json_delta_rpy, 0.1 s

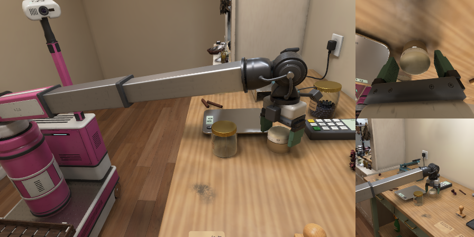R 171 1194 50, 0 0 -100, 81 59 0, 82. Camera 714 1026 406, -86 -19 -48, -15 98 -11

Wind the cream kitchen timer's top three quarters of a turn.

{"arm": {"position": {"x": -0.5, "y": -0.1, "z": 1.1}}}
